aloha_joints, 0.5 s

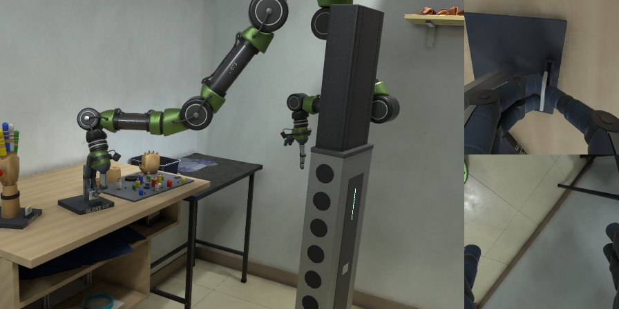R joints -1 -45 139 0 -107 36, 209 -268 134, 33 -37 -87, 76 -43 48, 126, tips 0 -75 146, 12 74 147, -12 74 147. L joints 36 26 62 -18 -109 -42, 497 545 66, 22 0 -98, -97 5 -22, 0, tips 0 10 145, 12 -6 147, -12 -6 146. Torso joints 827. Base. Camera -730 1457 552, 58 -79 -22, -79 -60 7
[0.633, 0.454, 1.088, -0.322, -1.899, -0.732, 0.00, 0.000, 0.010, 0.145, 0.012, -0.006, 0.147, -0.012, -0.006, 0.146, -0.019, -0.782, 2.421, 0.004, -1.875, 0.624, 1.00, 0.000, -0.075, 0.146, 0.012, 0.074, 0.147, -0.012, 0.074, 0.147, 0.827, 0.000, 0.000, 0.000]

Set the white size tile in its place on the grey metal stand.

[0.634, 0.479, 1.026, -0.317, -1.891, -0.723, 0.00, 0.000, 0.004, 0.142, 0.012, 0.001, 0.144, -0.012, 0.000, 0.144, -0.020, -0.782, 2.421, 0.004, -1.876, 0.625, 1.00, 0.000, -0.075, 0.146, 0.012, 0.074, 0.147, -0.012, 0.074, 0.147, 0.827, 0.000, 0.000, 0.000]
